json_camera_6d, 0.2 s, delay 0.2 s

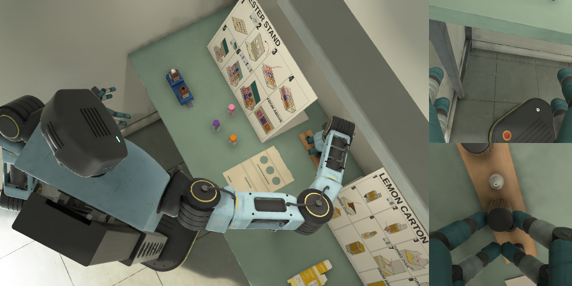R 360 15 1378, -1 24 97, -99 13 -4, 19, tips 19 -18 131, 19 17 131, -19 7 128, -19 -7 128. L -346 -132 1443, 72 -9 69, 49 77 -40, 112, tips 19 66 131, 19 -66 131, -19 -66 131, -19 66 131. Base. Camera 2177, 0 -24 -97
{"right": {"position": [0.360, 0.015, 1.378], "rotation": [0.139, 0.961, -0.240, -0.990, 0.133, -0.042], "gripper": 0.019, "thumb": [0.019, -0.018, 0.131], "index": [0.019, 0.017, 0.131], "middle": [-0.019, 0.007, 0.128], "ring": [-0.019, -0.007, 0.128]}, "left": {"position": [-0.346, -0.132, 1.443], "rotation": [0.494, -0.630, -0.600, 0.491, 0.771, -0.405], "gripper": 0.112, "thumb": [0.019, 0.066, 0.131], "index": [0.019, -0.066, 0.131], "middle": [-0.019, -0.066, 0.131], "ring": [-0.019, 0.066, 0.131]}, "base": [0.000, 0.000, 0.000]}

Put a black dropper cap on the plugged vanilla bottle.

{"right": {"position": [0.308, 0.015, 1.335], "rotation": [0.466, 0.874, -0.136, -0.873, 0.480, 0.090], "gripper": 0.004, "thumb": [0.019, -0.011, 0.129], "index": [0.019, 0.006, 0.127], "middle": [-0.019, 0.008, 0.128], "ring": [-0.019, -0.008, 0.128]}, "left": {"position": [-0.346, -0.132, 1.443], "rotation": [0.493, -0.630, -0.600, 0.491, 0.771, -0.406], "gripper": 0.112, "thumb": [0.019, 0.066, 0.131], "index": [0.019, -0.066, 0.131], "middle": [-0.019, -0.066, 0.131], "ring": [-0.019, 0.066, 0.131]}, "base": [0.000, 0.000, 0.000]}
